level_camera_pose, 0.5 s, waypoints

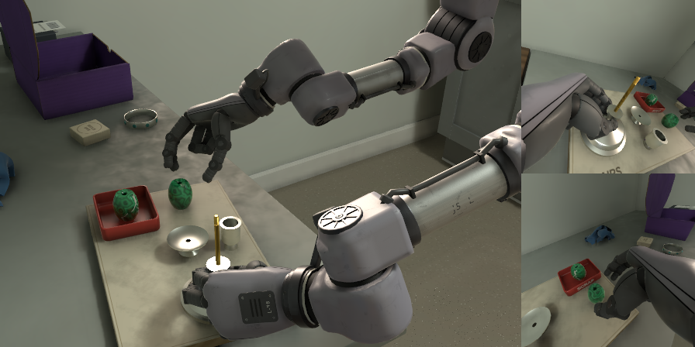R -109 488 817, -34 78 -53, -85 0 53, 55, tips 15 12 124, 24 82 125, 5 82 125, -11 40 66, -27 38 59. L -53 503 579, -32 50 80, 93 3 36, 16, tips 15 -30 124, 21 -58 125, 5 -64 126, -12 -43 56, -28 -40 51. Base. Camera 562, 0 52 85, 100 0 0
R473622454466578447415500553055t500500500i500500500m500500500r500500500l500500500 L487626395468550580593503536016t500500500i500500500m500500500r500500500l500500500 B500500500

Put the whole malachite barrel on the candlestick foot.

R470628450466578447415500553035t500511500i499491500m500491500 L488627395468550580593501536001t503473490i499516492m499511496l500501501
